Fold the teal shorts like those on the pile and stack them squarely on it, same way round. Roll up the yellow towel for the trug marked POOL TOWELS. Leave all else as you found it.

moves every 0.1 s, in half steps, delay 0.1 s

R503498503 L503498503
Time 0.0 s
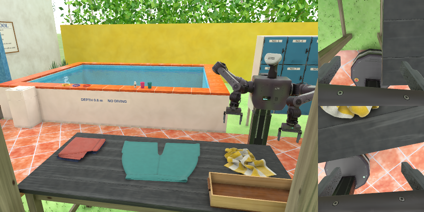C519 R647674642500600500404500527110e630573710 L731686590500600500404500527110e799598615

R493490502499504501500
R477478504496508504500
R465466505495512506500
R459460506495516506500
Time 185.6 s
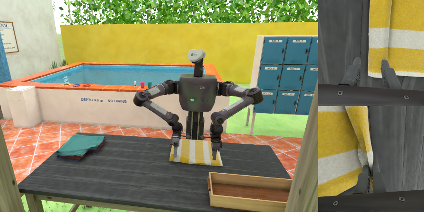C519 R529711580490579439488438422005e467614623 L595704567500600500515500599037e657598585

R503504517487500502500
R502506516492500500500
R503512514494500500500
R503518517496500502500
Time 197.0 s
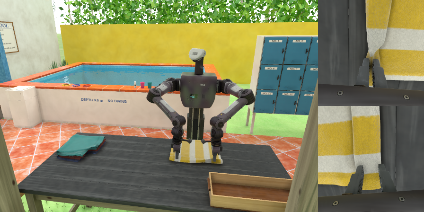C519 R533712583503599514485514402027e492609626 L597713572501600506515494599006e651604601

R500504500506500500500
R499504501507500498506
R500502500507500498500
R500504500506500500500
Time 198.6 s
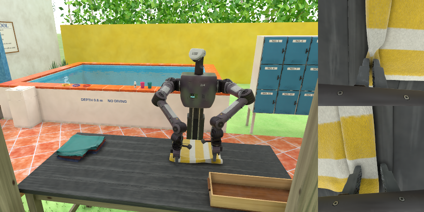C519 R533719581504597523485524404034e501614622 L598713572501600506515494599006e651604601

R500508514507500498500
R502506516507500498496
R502506518507500498500
R502506518507500498496
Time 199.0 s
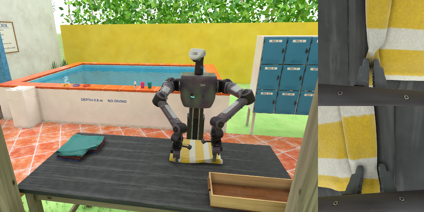C519 R533719581504596526485527405027e502615622 L598713572501600506515494599006e651604601

R501506520508500500500
R502504518506500500496
R501504520
R502502518503500500496
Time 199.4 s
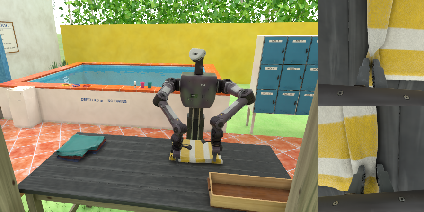C519 R533719583505596529485530406021e503615622 L598713572501600506515494599006e651604601

R500502514
R500500508500500500496
R499498507496500502500
R497494506490498502496
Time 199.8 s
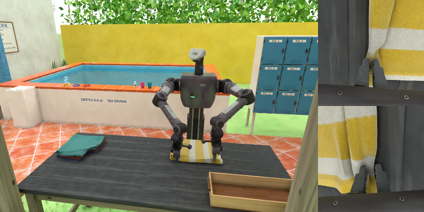C519 R534719584505595529485530406015e502615622 L598713572501600506515494599006e651604601

R499490504487500502500
R499486504486500500497
R499486504484500502500
R499486501486500503497
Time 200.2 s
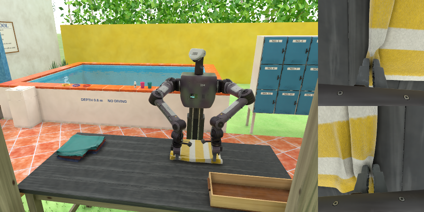C519 R533717585504598520485520403008e495613624 L597713572501600506515494599006e651604601

R500486500486500503500
R501486501484500502500
R500486503486500500500
R500488503490500502500
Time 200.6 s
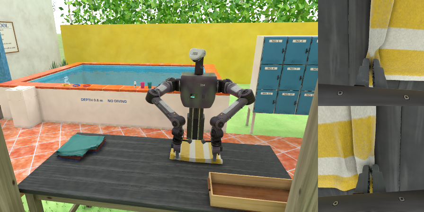C519 R534714585502600509485509402005e489610627 L597713572501600506515494599006e651604601

R500494503493500502506
hold
hold
hold
R500498503
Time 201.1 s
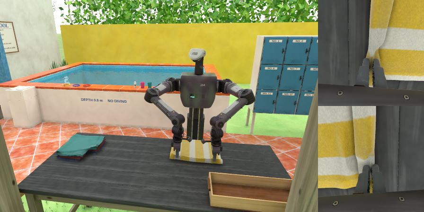C519 R533713585501600505485505401005e487609629 L597713572501600506515494599006e651604601

hold
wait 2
R500496503494500503500 L502496504493500502500
R499494504489500503500 L502494504487500502500
R500494506484500502500e489488506 L503494506484500502500
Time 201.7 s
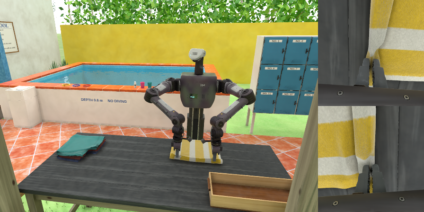C519 R533713585500600502485502401005e487609629 L598713572500600503515497599006e652604601

R500494506484500502500 L502494507484500502500
R500494506483500503500 L502494507483500503500
R500496506483500503500 L500496506483500503500
R500496506483500503500 L500496508483500503500
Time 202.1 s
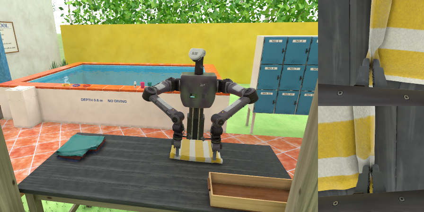C519 R533712586498600490485490402005e483607631 L598712574498600491515510598005e657603602

R500496506482500502500 L500496508480500503500
R500496508482500502500 L502496510480500503500
R502498510482500502500 L502498510482500502500
R502500507480500503500 L503500508482500502500
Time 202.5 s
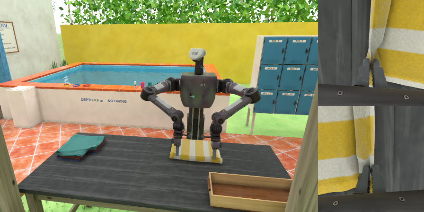C519 R533711587496597477485477404005e479607634 L598711575496597477515524596005e661602604

R502500507480500503500 L503500508480500503500
R500500508480500503500 L502500510480500503500
R500500508480500503500 L502500510480500503500
R502500510480500503500 L502500510479500502500
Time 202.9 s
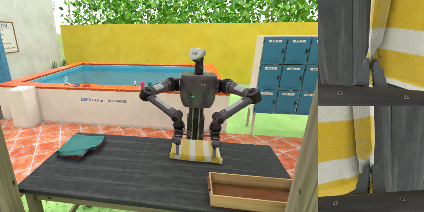C519 R534712588494593463486462408005e477608636 L598712577494593463514537592005e664603604

R502500510480500503500 L502500510480500503500
R502502510480500503500 L502502510480500503500e514524505
R500502511480500503500 L503502511480500503500e514526508
R502502513480500503500 L502502513480500503500e506520505
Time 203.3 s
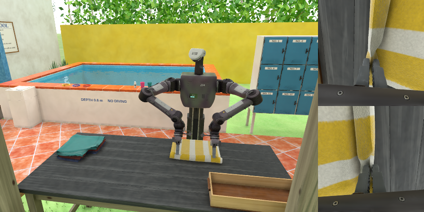C519 R534712590492586450487449415005e476610637 L598712579492586450513551585005e666607605

R502502513480500503500 L502504516482500502500e506524505
R503506517482498502500 L502506516482500502500e507526507
R505510518482498502500 L502508518483500503500e506520505
R503512520483500503500 L504512523483500503500
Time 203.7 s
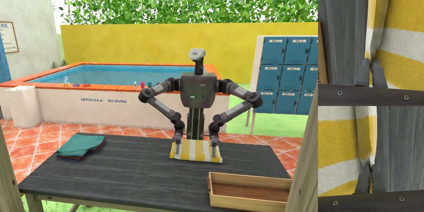C519 R534714593490578438488437423005e475612638 L599713581490578438512563577005e668612607

R504514523484500502500 L504514523483500503500
R504514523484500502500 L504514523484500502500
R503512520486500503500 L503512520486500500500
R502508513 L502508513490500502500
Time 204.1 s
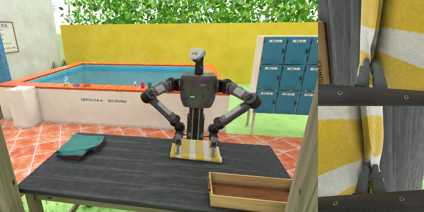C519 R535717597489570429489428431005e481612633 L600717586489570429511571569005e664613605

hold
hold
hold
R499502504500500500513 L501498501501500499513
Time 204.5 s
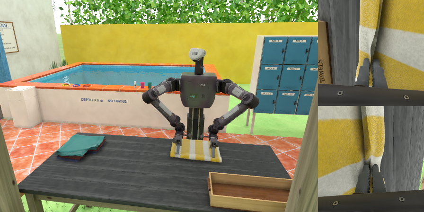C519 R535717598488568427490427433005e484612631 L600717587489568427510574567005e659612603

hold
R500500503501500499520 L501498501500500500520
R499496499 L499494499
R498492496504500498525 L497488494501500501521
